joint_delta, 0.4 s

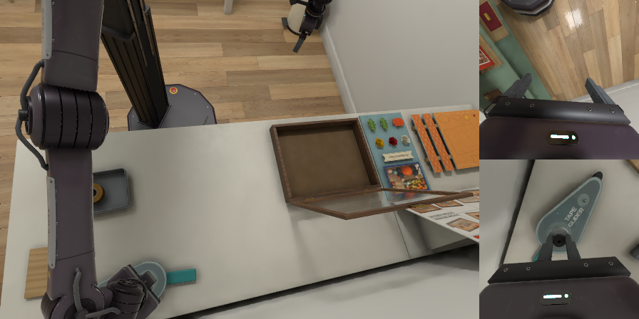R joints 12 55 33 23 -63 -51 -60, 281 -725 60, 0 0 -100, -89 47 0, 25. L joints 6 1 10 84 -5 -90 -5, 480 286 48, 0 0 -100, 0 100 0, 110. Torso joints 871. Base. Camera 365 -578 777, 6 35 -94, 94 31 17

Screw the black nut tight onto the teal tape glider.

R475445631558552392928475 L500500500498500501500500 T501 B500500500
